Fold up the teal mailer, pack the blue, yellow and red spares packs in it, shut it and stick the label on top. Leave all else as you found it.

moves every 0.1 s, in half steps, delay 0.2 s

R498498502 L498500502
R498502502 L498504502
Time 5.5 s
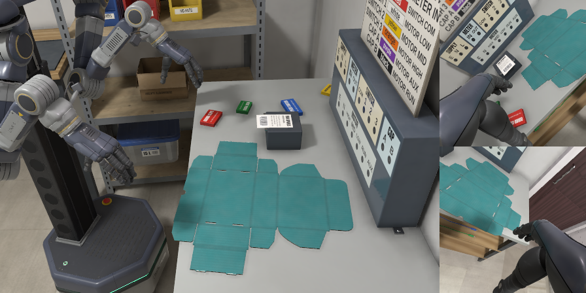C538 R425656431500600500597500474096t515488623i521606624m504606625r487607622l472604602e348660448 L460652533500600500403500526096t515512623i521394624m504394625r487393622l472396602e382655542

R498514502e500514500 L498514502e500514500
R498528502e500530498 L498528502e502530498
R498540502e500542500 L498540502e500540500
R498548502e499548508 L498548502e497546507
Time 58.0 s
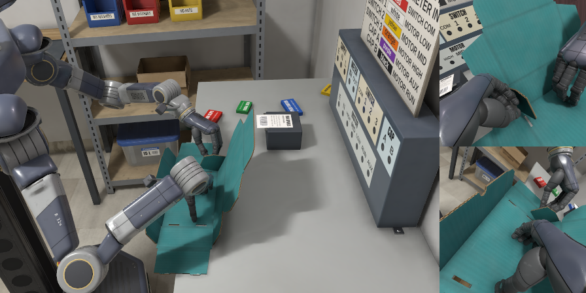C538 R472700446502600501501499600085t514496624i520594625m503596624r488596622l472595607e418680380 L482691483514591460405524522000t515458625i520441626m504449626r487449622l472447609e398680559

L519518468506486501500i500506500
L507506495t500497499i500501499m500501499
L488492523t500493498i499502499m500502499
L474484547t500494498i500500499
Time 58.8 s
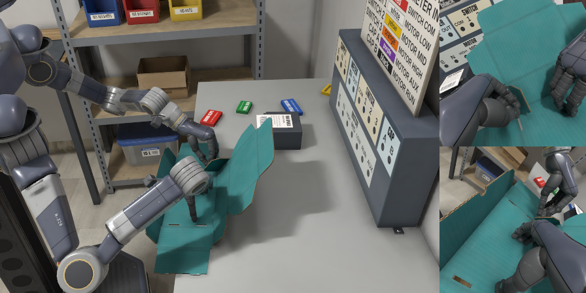C538 R472700446502600501501499600085t514496624i520594625m503596624r488596622l472595607e418680380 L480692485520592467403524509000t515456624i521446625m504450625r487449622l472447609e394682559

L437512576489500508500e403530524
L432508571489500508500e403526515
L428504562491500508500e403524503
L423504546493500507500e406524488
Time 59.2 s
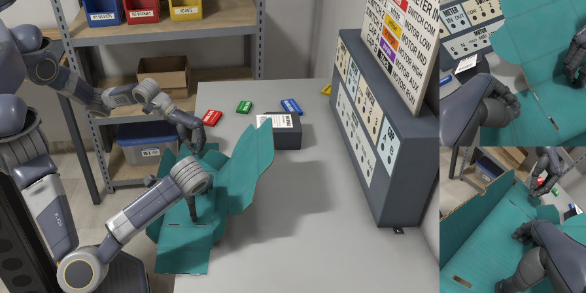C538 R472700446502600501501499600085t514496624i520594625m503596624r488596622l472595607e418680380 L469694500517591462402521507000t515457624i521446625m504450625r487449622l472447609e378687564

L416510521e405528468
L416514495e408520466
L439516468e440508480
L470520448e478504490
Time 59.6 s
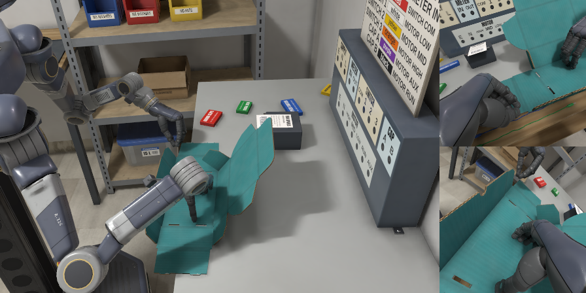C538 R472700446502600501501499600085t514496624i520594625m503596624r488596622l472595607e418680380 L449695510514589457402518505000t515457624i521446625m504450625r487449622l472447609e352694559

L496520446e508508486
L512514455500504502500
L530502476503510504500e554500507
L548488497505514505500e581484534
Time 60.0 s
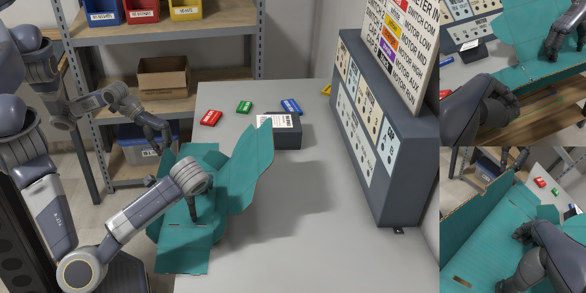C538 R472700446502600501501499600085t514496624i520594625m503596624r488596622l472595607e418680380 L443698500513589457402517506000t515457624i521446625m504450625r487449622l472447609e351696555

L559480502505518505500e596466550
L565478486505522505500e609450551
L563478464505526505500
L553482446507528505500
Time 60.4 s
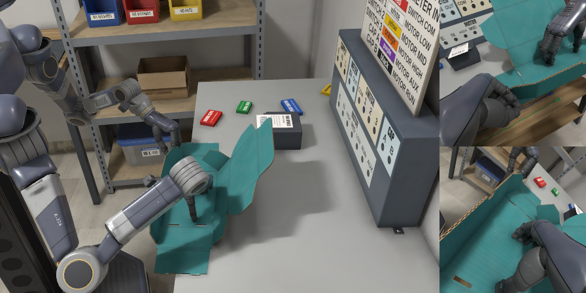C538 R472700446502600501501499600085t514496624i520594625m503596624r488596622l472595607e418680380 L453695499505591459402513518000t515457624i521446625m504450625r487449622l472447609e372689565

L535488435507528505500
L514496430507524505500
L496504432505520503500
L476514437505516503500
